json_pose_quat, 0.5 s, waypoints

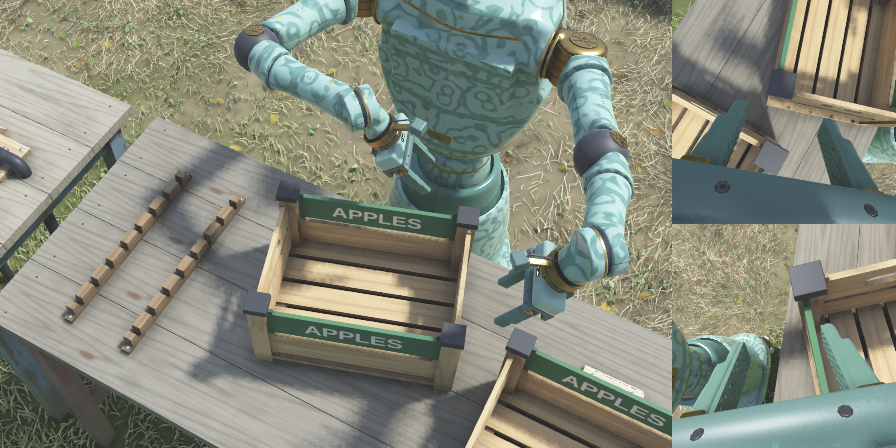R 423 76 279, -21 60 -77, 95 32 -1, 64. L 659 326 354, 16 -50 -85, -95 -31 0, 64. Base. Camera 1374 426 1553, -49 -29 -82, -48 88 -2
{"right": {"position": [0.423, 0.076, 0.279], "rotation": [0.275, -0.553, -0.763, -0.192], "gripper": 0.064}, "left": {"position": [0.659, 0.326, 0.354], "rotation": [0.160, 0.779, -0.565, 0.219], "gripper": 0.064}, "base": [0.000, 0.000, 0.000]}

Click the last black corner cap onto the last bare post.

{"right": {"position": [0.383, -0.005, 0.324], "rotation": [0.276, -0.552, -0.763, -0.192]}, "left": {"position": [0.658, 0.325, 0.354], "rotation": [0.159, 0.779, -0.565, 0.219]}}
